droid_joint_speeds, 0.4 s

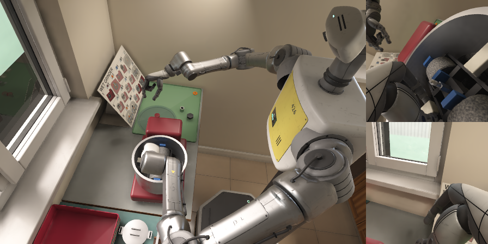R joints 14 56 -25 114 46 -41 50, 633 -297 273, 15 50 -85, 98 0 18, 16, tips 15 28 135, 17 73 135, 7 47 80, -11 43 71. L joints 56 43 -84 108 47 -32 -5, 575 9 177, 28 -5 -96, -1 100 -5, 8, tips 16 -33 134, 17 -67 135, 7 -48 68, -11 -47 60. Torso joints 900. Base. Camera 434 550 1101, 2 -65 -76, -99 -12 8

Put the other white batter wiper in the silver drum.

[0.00, 0.00, 0.00, 0.00, 0.00, 0.00, 0.00, 0.85, 0.000, 0.000, 0.000, 0.000, 0.000, 0.000, 0.000, 0.000, 0.000, 0.000, 0.000, 0.000, 0.01, -0.05, 0.01, -0.05, 0.01, -0.12, 0.11, 1.00, 0.000, 0.000, -0.002, 0.000, 0.000, 0.000, 0.000, 0.000, 0.000, 0.000, 0.000, 0.000, 0.000, 0.000, 0.000, 0.000]
